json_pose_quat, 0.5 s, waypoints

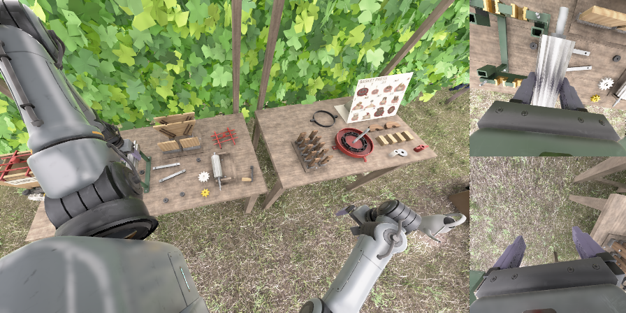R 628 -133 224, 0 0 -100, 0 100 0, 94. L -29 658 213, 0 0 -100, 93 -36 0, 49. Base. Head 57 60. Camera 196 56 903, 27 42 -87, 84 -54 0
{"right": {"position": [0.628, -0.133, 0.224], "rotation": [0.000, 0.000, -1.000, 0.000], "gripper": 0.094}, "left": {"position": [-0.029, 0.658, 0.213], "rotation": [0.002, 0.823, 0.568, 0.001], "gripper": 0.049}, "base": [0.000, 0.000, 0.000], "head": [0.999, 1.051]}

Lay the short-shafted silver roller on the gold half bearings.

{"right": {"position": [0.627, -0.132, 0.223]}, "left": {"position": [-0.131, 0.711, 0.178], "rotation": [-0.002, 0.823, 0.568, 0.001], "gripper": 0.039}, "head": [0.998, 1.051]}
